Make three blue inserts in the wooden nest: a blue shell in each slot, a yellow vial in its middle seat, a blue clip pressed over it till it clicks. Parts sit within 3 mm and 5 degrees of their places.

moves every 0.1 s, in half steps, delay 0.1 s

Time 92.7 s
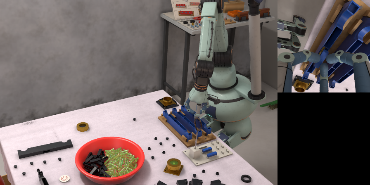C529 R571749654494600507410498458014t500483632i512508632m488508632e589632716

hold
R500500500500500500500
hold
R500502500
R500504500
R500506500
R502506501
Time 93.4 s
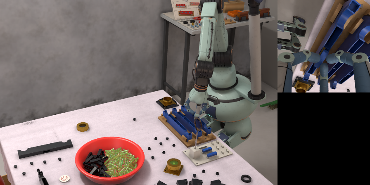C529 R571750655494600507409498458014t500483632i512508632m488508632e589632716

R502506501
R502504501
R500504500
R500506500
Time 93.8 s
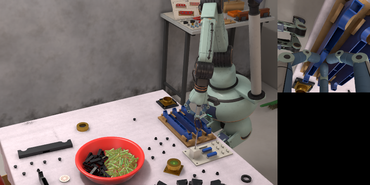C529 R572751655494600507409498458014t500483633i512508632m488508632e589633716

R500506500
R500504500
hold
hold
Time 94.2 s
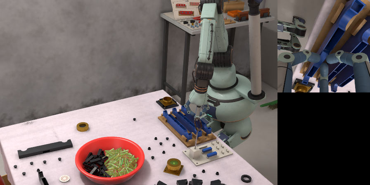C529 R572752655494600507409498458014t500483632i512508632m488508632e589633715

hold
hold
hold
hold
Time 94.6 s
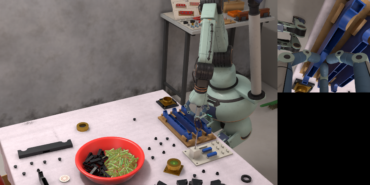C529 R572752655494600507409498458014t500483632i512508632m488508632e589633715

hold
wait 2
Rt500501500i500499500
Rt500501500i500499500m500499500
Rt500498500i502501500m498501500
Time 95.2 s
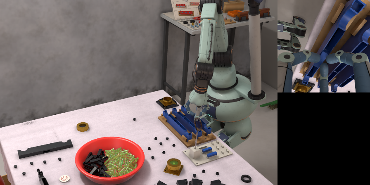C529 R572752655494600507409498458014t500483632i512508632m488508632e589633715

Rt500495500i504502500m496502500
hold
Rt500498500
Ri502501500m498501500
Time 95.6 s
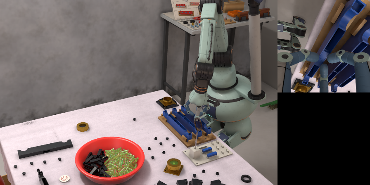C529 R572752655494600507409498458021t500480633i515509632m485509632e589633715

Ri502501501m498501500
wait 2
R502494497498498499500
R509482489501490498500
R519476476501478498500
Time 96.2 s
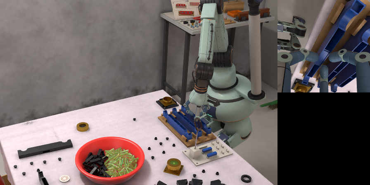C529 R572752655494600507409498458024t500480633i517510632m483511632e589633715

R531482460502464497500
R534490446505454496500
R533496436505446496500
R529496431503444495500
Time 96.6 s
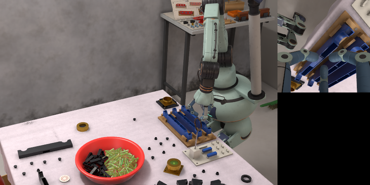C529 R578748647495600507423501437024t500480633i517510632m483511632e590634712

R523496430503444495500
R519498425503444495500
R515502423503444495500
R508504423503444495500
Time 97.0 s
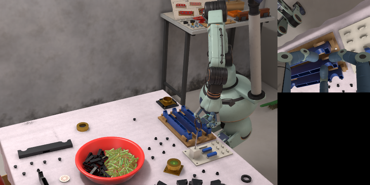C529 R583747631495600508456505411025t500480633i517510632m483511632e592640701

R503508428503444495500
R498514429503444495500
R490520434503444495500
R484526440503446495500
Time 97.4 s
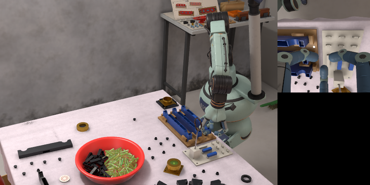C529 R584749615495599509497509400025t500480633i517510632m483511632e593650688

R480530447503450495500
R480530456500456496500
R483524467499464497500
R489516480501478498500
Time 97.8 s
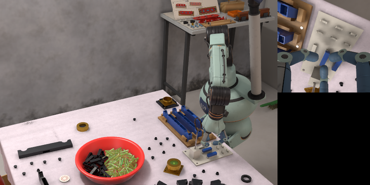C529 R580755603496599510534511407025t500480633i517510632m483511632e592662678

R494508490500490500500
hold
hold
hold
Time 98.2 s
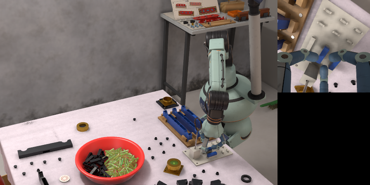C529 R579757600496599510544511411025t500480633i517510632m483511632e591665675

R500508500
R500516500500498500500
R500518500
R500512500
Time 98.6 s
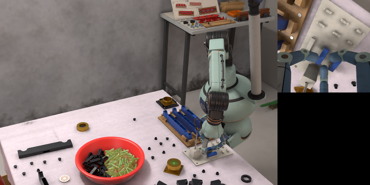C529 R579759600495599510544511411025t500480633i517510632m483511632e591666675

R499506502
hold
R500500500
hold
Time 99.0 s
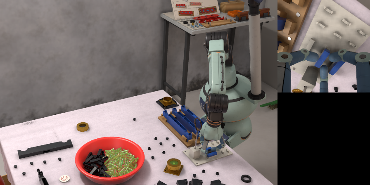C529 R579760600495599510545511411025t500480633i517510632m483511632e591666675

Rt500505500i496497500m504497500
hold
Rt500505500i496497500
Rt500500499i499499499m500499499
Rt500500499i499499498m501499499
hold
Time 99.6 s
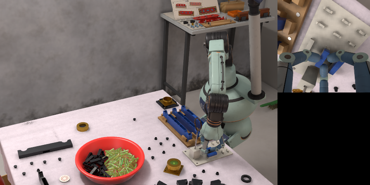C529 R579760600495599510545511411017t500483633i514508633m486509632e591666675

Rt500502499i498499499m502499499
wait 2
R500490500
R500480500
R500482500i500498500
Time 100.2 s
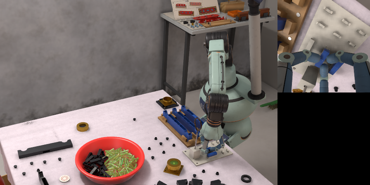C529 R579760600495599510545511411015t500484632i512508632m487508631e591666675

hold
R501500498500498500500
hold
hold
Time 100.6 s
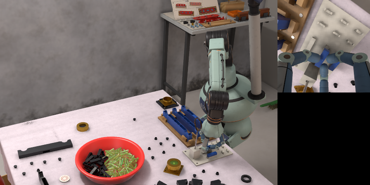C529 R579757600495599510545511411015t500484632i512508632m487508631e591665676

R506490513497510501500
R514478527496522502500
R523468544496534502500
R528464556496546502500
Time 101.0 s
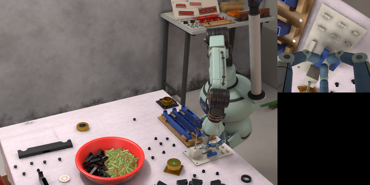C529 R580755603495600508538509408015t500483632i512508632m487508631e592661678

R526464566495552504500
R521468570495554504500
R511472576495556504500
R500478574495556501500
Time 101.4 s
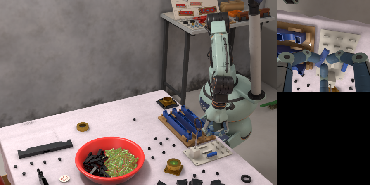C529 R586748617495600506502506400015t500483632i512508632m487508631e593647691

R488486579495556501500
R476494581495558501500
R465500572495556501500
R454506566497556501500
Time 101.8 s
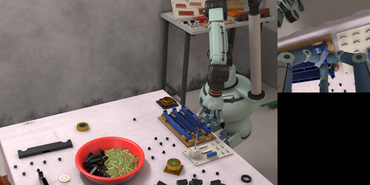C529 R583745634495600503460501408015t500483632i512508632m487508631e592637706

R444510555497556501500
R439512545495556501500
R434516533495552501500
R435516524497548501500
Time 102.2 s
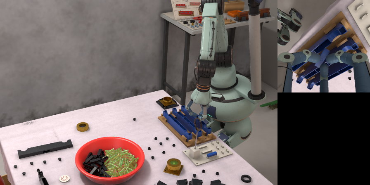C529 R572747646496600501426498433015t500483632i512508632m487508631e589633714

R445514514497538501500
R461512507497526501500
R479506504499514502500
hold
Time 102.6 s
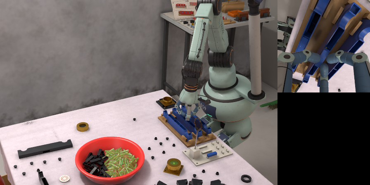C529 R560750650496600500410497457015t500483632i512508632m487508631e585634715

R500500500
hold
hold
R501500498497498501500
R504502498
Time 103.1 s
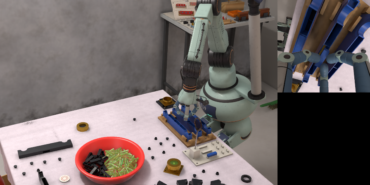C529 R559750650495600500409496459015t500483632i512508632m487508631e585634715

R503502499497498501500
R502502501
R502502501
R502504501
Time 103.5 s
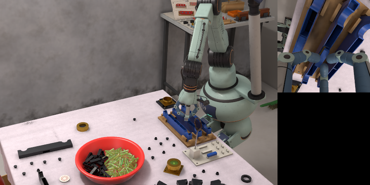C529 R560750650495600498409495458015t500483632i512508632m487508631e586634715

R502506501
R502506501
R502506501
R500506500
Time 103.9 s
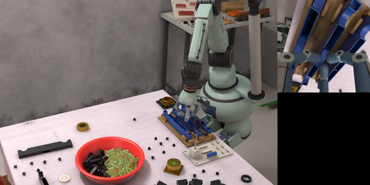C529 R560751650495600498409495458015t500483632i512508632m487508631e585634715

hold
R498504499
hold
Rm499499500
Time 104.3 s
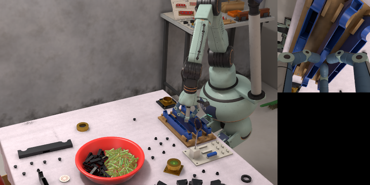C529 R560752650495600498409495458015t500484632i512508632m487508631e585635714

hold
hold
hold
hold
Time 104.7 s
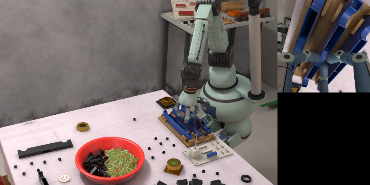C529 R560753650495600498409495458015t500484632i512508632m487508632e585635714

hold
Rt500501500i500499500m500499500
Rt500499500i501500500m499500500
Rt500497500i502501500m498501500
Rt500496500i503502500m497502500
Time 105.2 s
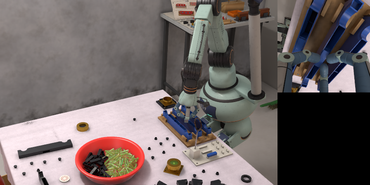C529 R560753650495600498409495458016t500483632i512508632m487508632e585635714

Rt500497500i503502500
Ri503502500m498501500
hold
Ri502501501m498500501
hold
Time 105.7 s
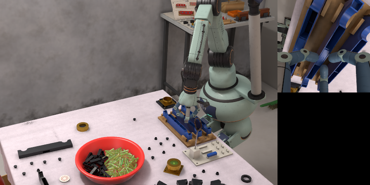C529 R560753650495600498409495458024t500480632i517510632m483510632e585635714

Rt500500501
R508490498502496501500
R519478495502488501500
R540478487503476499500
R561486475504460500500
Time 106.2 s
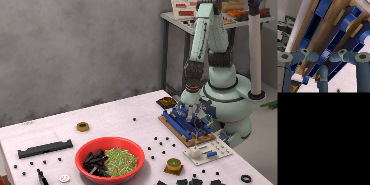C529 R563750649495600499412495452025t500480633i517510633m482510633e586634715

R573492462507450500500
R573494450507446500500
R566496439505444499500
R560498429506444497500
